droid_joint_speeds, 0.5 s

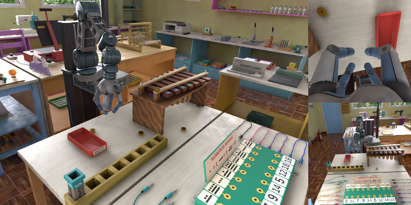R joints 62 -53 10 125 10 44 127, 434 -244 135, -1 -13 -99, -81 -58 9, 45, tips 0 -32 158, 32 0 157, 0 32 157, -32 0 157. Torso joints 566. Base. Camera 1201 -846 642, -56 71 -44, 77 63 5

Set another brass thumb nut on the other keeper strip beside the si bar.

[0.33, -0.11, 0.34, 0.19, 0.00, -0.58, -0.30, 0.72, 0.000, 0.000, 0.000, 0.000, 0.000, 0.000, 0.000, 0.000, 0.000, 0.000, 0.000, 0.000, 0.001, 0.000, 0.000, 0.000]
